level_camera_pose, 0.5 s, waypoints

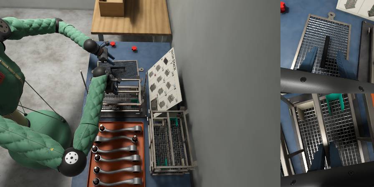R -99 1097 695, 38 92 1, 3 0 -100, 12. L -139 1101 965, 66 75 6, 10 -1 -99, 45. Base. Camera 1221, 5 85 53, 100 -5 0
R475774424538592501503500400012 L465775491566575506510499401045 B500500500

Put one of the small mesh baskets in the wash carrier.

R475779424538593501503500400000
